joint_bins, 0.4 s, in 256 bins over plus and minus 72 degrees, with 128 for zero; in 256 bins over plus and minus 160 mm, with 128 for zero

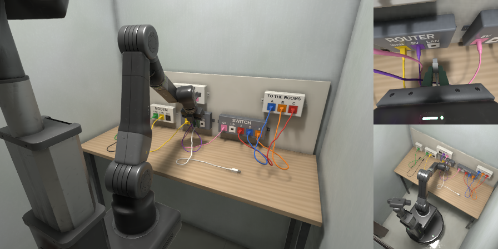R joints -10 27 97 -11 28 18, 598 13 107, 48 0 -88, 1 -100 0, 13. Torso joints 371. Base. Camera -345 -433 555, 81 43 -39, 46 -89 -2

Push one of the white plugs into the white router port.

128 133 124 127 126 128 1 128 128 128 128
